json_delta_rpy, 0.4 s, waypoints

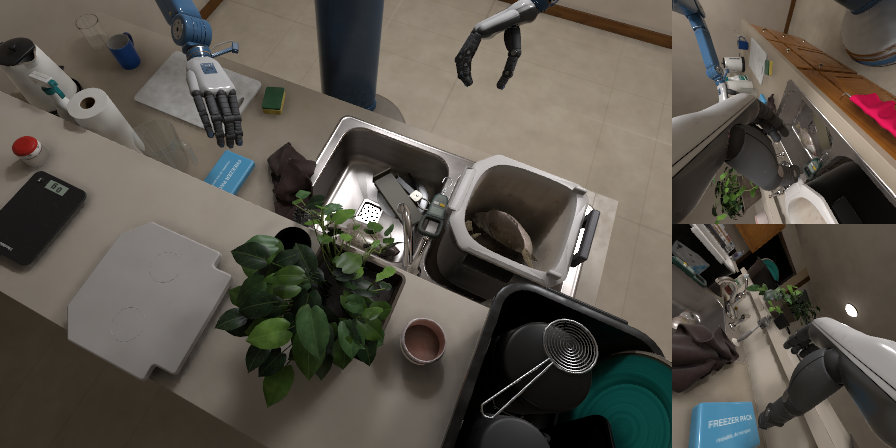R 497 -584 354, 57 -20 -80, 81 27 51, 135, tips 21 -12 176, 30 144 178, 6 145 178, -18 145 173, -40 144 148. L 617 116 417, 60 -30 -74, 63 75 21, 62, tips 21 -25 177, 30 -108 178, 5 -108 178, -18 -109 173, -39 -112 155. Camera 1258 -505 1242, -41 12 -91, 32 95 -2

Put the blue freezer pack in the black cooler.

{"right": {"position": {"x": -4.5, "y": -2.3, "z": -29.0}, "rotation": {"roll": -7.2, "pitch": 9.4, "yaw": 9.5}, "grip": 0.98, "thumb": {"thumb_x": 0.0, "thumb_y": 1.0, "thumb_z": 0.0}, "index": {"index_x": 0.0, "index_y": 0.1, "index_z": 0.0}, "middle": {"middle_x": 0.0, "middle_y": -1.0, "middle_z": 0.0}, "ring": {"ring_x": -0.1, "ring_y": 0.7, "ring_z": 0.0}, "little": {"little_x": -0.3, "little_y": 1.2, "little_z": -0.1}}, "left": {"position": {"x": -7.9, "y": -0.4, "z": 0.1}, "rotation": {"roll": 0.1, "pitch": 0.1, "yaw": -1.0}, "grip": 0.69, "thumb": {"thumb_x": 0.2, "thumb_y": 17.5, "thumb_z": 0.0}, "index": {"index_x": 0.0, "index_y": -16.6, "index_z": 0.0}, "middle": {"middle_x": 0.0, "middle_y": -16.6, "middle_z": 0.0}, "ring": {"ring_x": 0.0, "ring_y": -16.6, "ring_z": 0.0}, "little": {"little_x": 0.8, "little_y": -13.2, "little_z": 0.0}}}
